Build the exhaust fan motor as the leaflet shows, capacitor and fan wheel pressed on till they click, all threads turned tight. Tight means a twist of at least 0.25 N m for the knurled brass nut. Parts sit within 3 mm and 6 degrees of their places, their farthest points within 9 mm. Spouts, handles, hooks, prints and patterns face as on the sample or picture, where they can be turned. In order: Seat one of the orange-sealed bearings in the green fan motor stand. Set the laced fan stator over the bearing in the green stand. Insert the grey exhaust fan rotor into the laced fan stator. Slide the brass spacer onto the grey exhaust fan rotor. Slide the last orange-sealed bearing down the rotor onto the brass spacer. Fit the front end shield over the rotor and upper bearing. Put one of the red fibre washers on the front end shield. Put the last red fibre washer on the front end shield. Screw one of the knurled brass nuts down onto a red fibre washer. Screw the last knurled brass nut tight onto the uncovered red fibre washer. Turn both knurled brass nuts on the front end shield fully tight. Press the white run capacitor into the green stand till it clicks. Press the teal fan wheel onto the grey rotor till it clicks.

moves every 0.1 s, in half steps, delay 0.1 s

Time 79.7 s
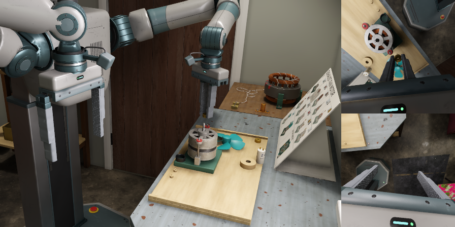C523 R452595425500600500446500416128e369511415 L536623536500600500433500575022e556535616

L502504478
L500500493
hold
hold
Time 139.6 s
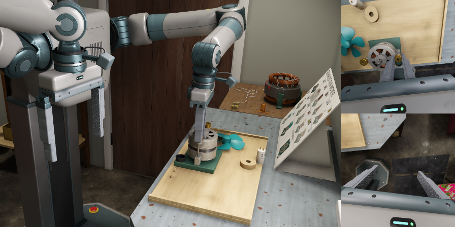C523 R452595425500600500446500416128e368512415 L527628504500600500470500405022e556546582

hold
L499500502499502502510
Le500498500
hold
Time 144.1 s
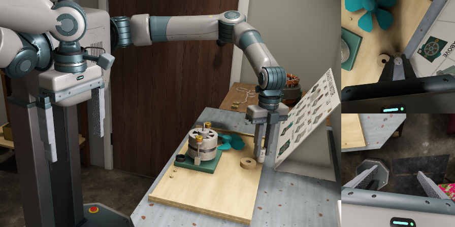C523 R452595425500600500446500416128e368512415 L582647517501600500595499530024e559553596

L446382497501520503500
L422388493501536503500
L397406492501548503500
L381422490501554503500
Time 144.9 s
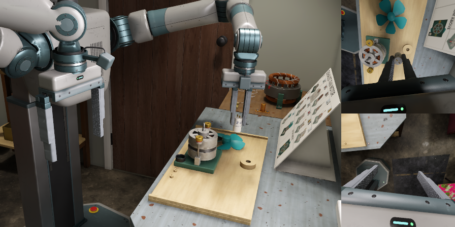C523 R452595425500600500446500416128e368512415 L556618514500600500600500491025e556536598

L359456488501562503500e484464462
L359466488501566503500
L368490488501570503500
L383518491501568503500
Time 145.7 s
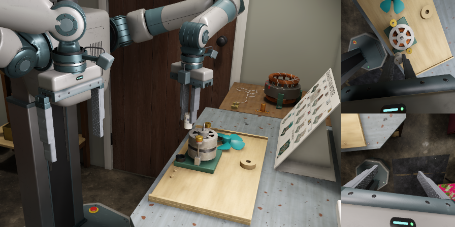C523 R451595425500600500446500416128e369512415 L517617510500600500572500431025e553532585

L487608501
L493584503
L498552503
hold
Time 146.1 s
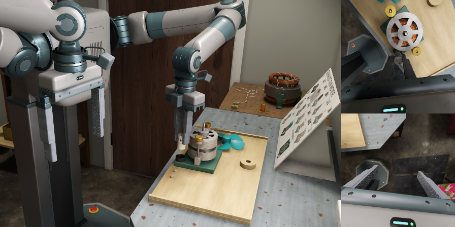C523 R452595425500600500446500416128e368511415 L514635510499600500568501427025e555542580

hold
L499502502
hold
hold
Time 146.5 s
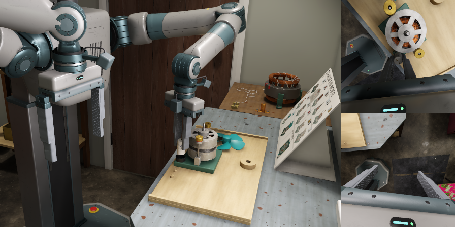C523 R451595425500600500446500416128e368511415 L514639510500600500568500427025e555545580

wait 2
L501506503500502500500
L501514503500504500500
L499522502
L499524502
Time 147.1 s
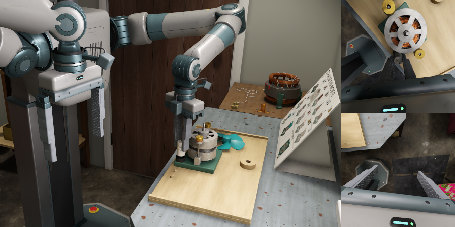C523 R452595425500600500446500416128e368511415 L514640510499600500567501426025e555546579

L499526502
L501526503
L500530504
L500530507
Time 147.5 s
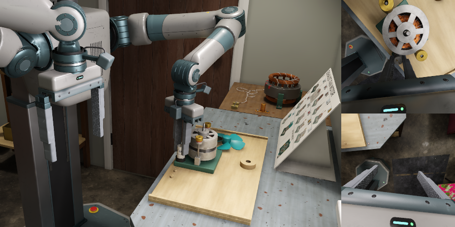C523 R451595425500600500446500416128e368511415 L514644509500600500567500426025e555548578

hold
L500522507
hold
hold
L500510504
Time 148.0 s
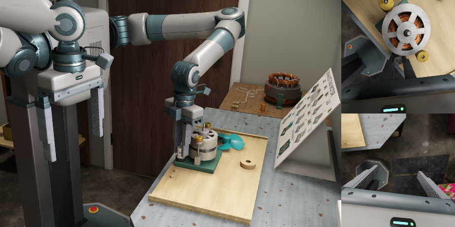C523 R451595425500600500446500416128e369511415 L514645509500600500567500426025e556549579

L501500503
L501498503
L501496503502500501510
hold
hold
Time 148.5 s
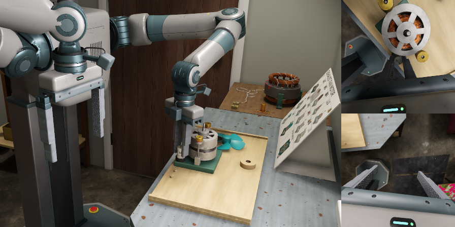C523 R452595425500600500446500416128e369511415 L514645509499600500567501426025e555549578

hold
L498494503
L498474503e496478500
L501448503
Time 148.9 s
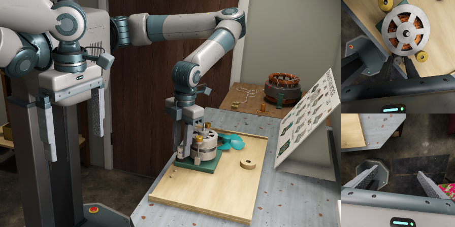C523 R452595425500600500446500416128e368511415 L514644509499600501567501426035e555549578

L502412504
L505384508
L514374518
L526378530
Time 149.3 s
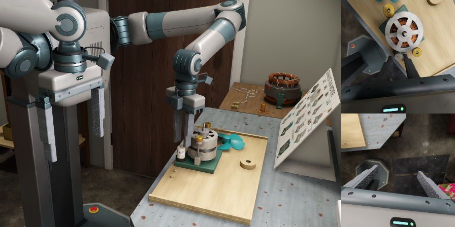C523 R452595425500600500446500416128e368512415 L515633510499600500567501426035e555541581

L546404547e498448574
L564434564500500500512e505472590
L581474579e511498603
L594504592
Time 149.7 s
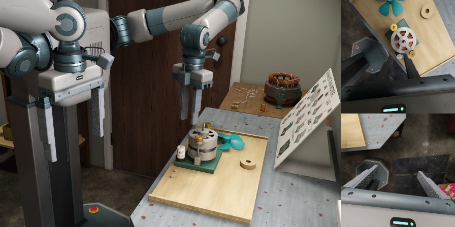C523 R451595425500600500446500416128e368512415 L521616516499600500567500426046e554532592

L601524596
L601534599
L601542599e503542608
L599548597503498499500
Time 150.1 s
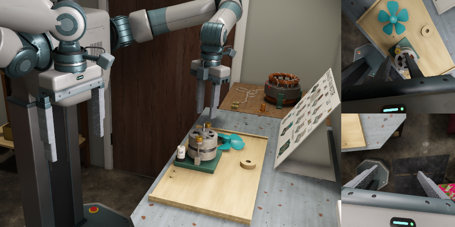C523 R452595425500600500446500416128e368512415 L536618530499600500567500426047e557537611

L597558594
L587570587
L570586569
L551596551e501552536
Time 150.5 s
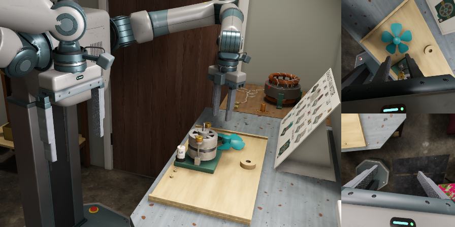C523 R452595425500600500446500416128e368512415 L552627544499600501568501426047e556544628

L529592530
L514576516
L503548507
hold
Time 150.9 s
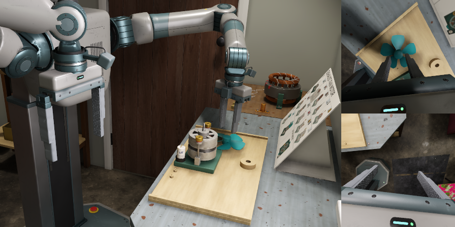C523 R452595425500600500446500416128e368512415 L559642551499600501568502426047e557552632

hold
L497502501
hold
hold
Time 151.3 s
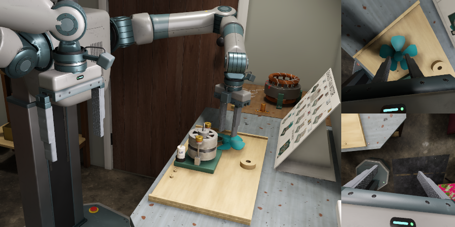C523 R452595425500600500446500416128e368512415 L559645551499600501568501426047e557554632

hold
hold
hold
L498498499
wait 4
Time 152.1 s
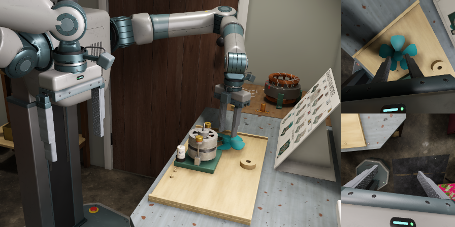C523 R452595425500600500446500416128e368512415 L559645551499600501568501426047e557554632

L499516502
L499532502
L498536503
L499524502
L499512502
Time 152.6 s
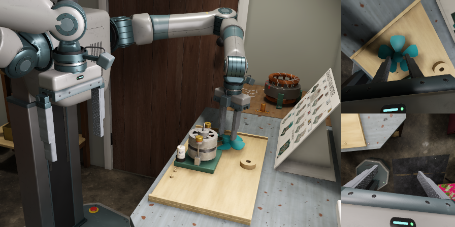C523 R452595425500600500446500416128e368512415 L558649551499600501568501426047e557556631

hold
hold
hold
L499498502498500499482
hold
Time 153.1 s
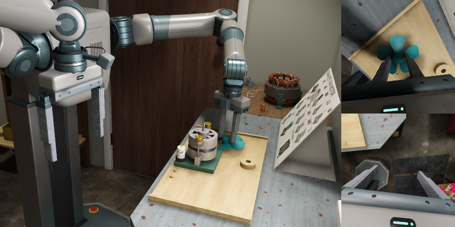C523 R452595425500600500446500416128e368512415 L558651551499600501568501426047e557557631

hold
L499498502500500500500
L497486501
L497466501500500500494
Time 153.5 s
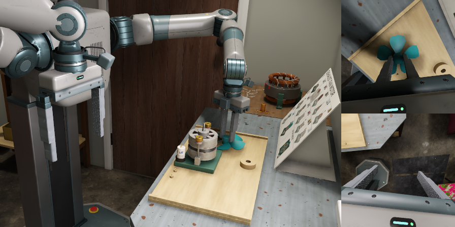C523 R452595425500600500446500416128e368512415 L559651551500600500568501426033e557557631

L497436501e495464504
L499404502
L497380498
L493366493
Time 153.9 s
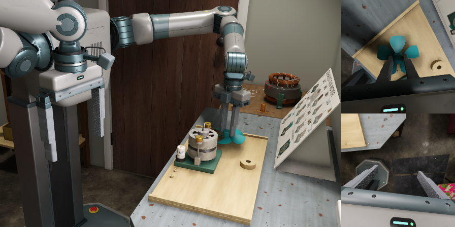C523 R452595425500600500446500416128e368512415 L558643551500600500568500426032e556552633

L485364483
L474368470e493432474
L460384451500502500500e496436453
L444408432e500442432
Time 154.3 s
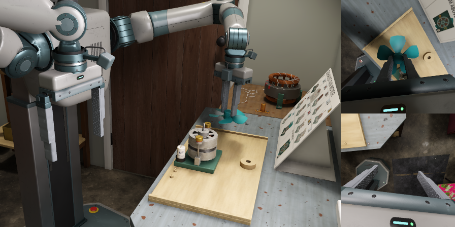C523 R452595425500600500446500416128e368512415 L557622548500600500568500426032e555543632

L430438416e503452412
L419468403e505464394
L415494398e505476383
L415512398e502486379
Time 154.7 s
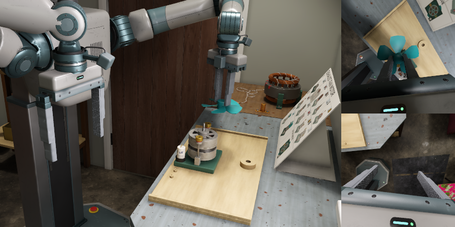C523 R452595425500600500446500416128e369512415 L547610536500600500567500426032e555534620

L425520408497502501500
L440520427497502501500
L457514452
hold
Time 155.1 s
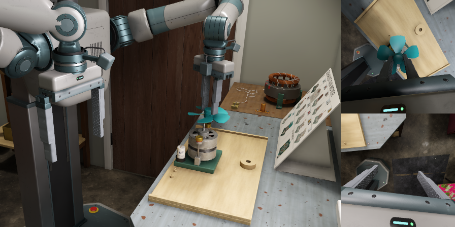C523 R452595425500600500446500416128e369512415 L535612520500600500567500425032e555532602

L489502491
hold
hold
hold
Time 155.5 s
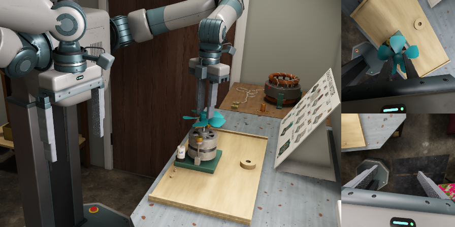C523 R452595425500600500446500416128e368512415 L532613517500600500566500425032e555532598

L499506502
L499512502500498500500
L499520502
L501522503
L501524503
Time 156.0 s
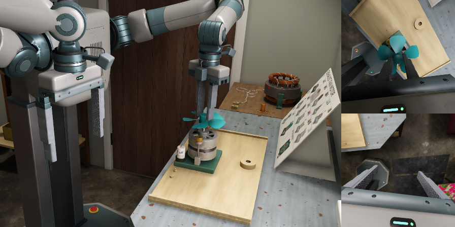C523 R452595425500600500446500416128e368512415 L532615517500600500567500426032e555533598

L498524503500500500510
L498518503500500500509
hold
hold
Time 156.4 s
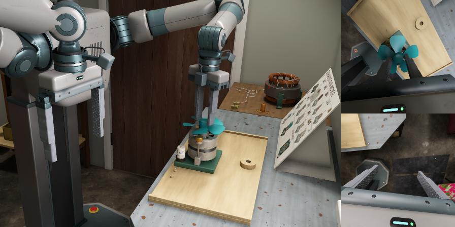C523 R452595425500600500446500416128e368512415 L532619517500600500567500426042e556536597

L501496503
L501476503
L501458503
L499462502
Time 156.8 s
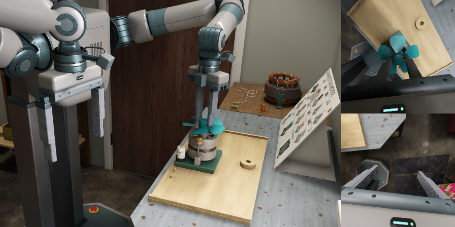C523 R452595425500600500446500416128e368512415 L532619517500600500567500426041e556536597

L499480502e496486500
hold
hold
hold
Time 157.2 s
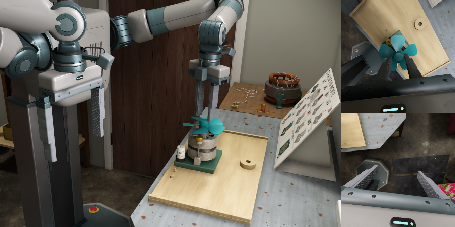C523 R451595425500600500446500416128e368512415 L532615517500600500567500426041e555533598

L499498502498500499460
hold
hold
L500498504500500500500
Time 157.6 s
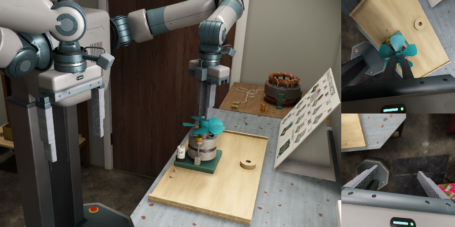C523 R452595425500600500446500416128e368512415 L532615517500600500567500426002e555533598

L500500504
L500510504
L500522504
L500530504
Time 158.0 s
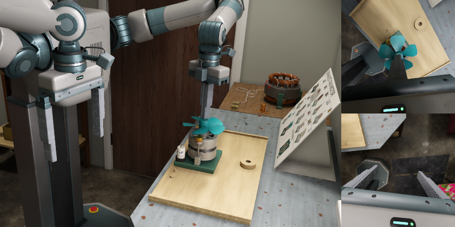C523 R452595425500600500446500416128e368512415 L532615517500600500567500426000e555533598

L500532504
L499536506
L500542507
L500544507
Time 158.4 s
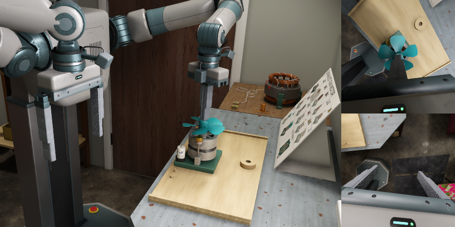C523 R451595425500600500446500416128e369512415 L532617517501600499567499426000e555534598

L500546507
L500548507
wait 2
L500528507
L500508507
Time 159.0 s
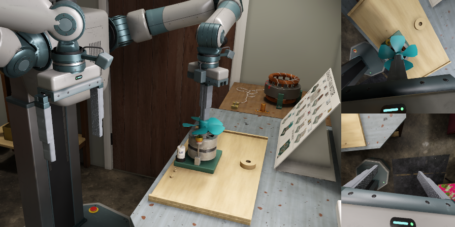C523 R451595425500600500446500416128e369512415 L532617517501600499567499426000e556534598

L500476507
L495444511e491466511
L485422521e487454518
L468416532500500500540e486450527
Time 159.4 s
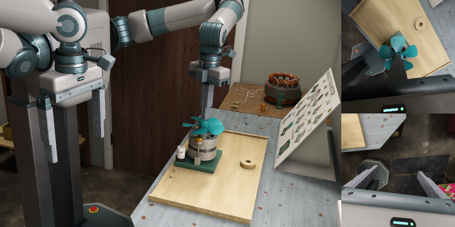C523 R452596425500600500446500416128e369512415 L532615517500600500567500426000e555533599

L453434549502500501540e487460532
L447450559503500502540e489468536
L449464560503500502540e491476537
L455476550502500501540e494482529
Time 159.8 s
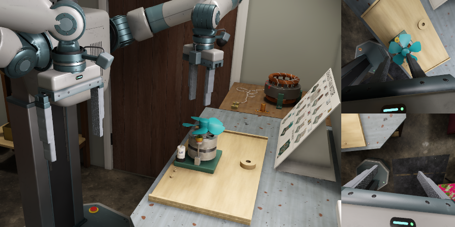C523 R451595425500600500446500416128e368512415 L526603524500600500567500426056e553526604

L470484533500500500520e496490518
Le499496509
hold
hold
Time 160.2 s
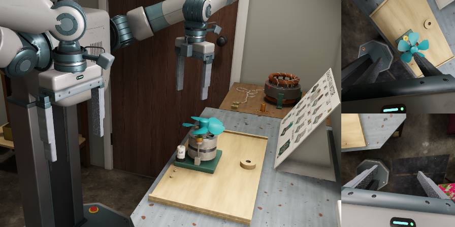C523 R452595425500600500446500416128e368512415 L521600530500600501567501426100e552523608

hold
hold
hold
hold
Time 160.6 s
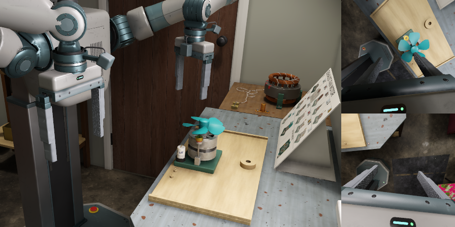C523 R452595425500600500446500416128e368512415 L520600530499600501567501426100e552523608

hold
hold
hold
hold
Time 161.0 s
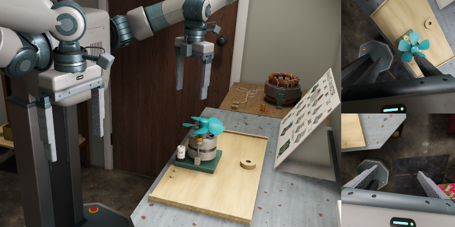C523 R452595425500600500446500416128e368512415 L520600530499600501567501426100e552523608

done
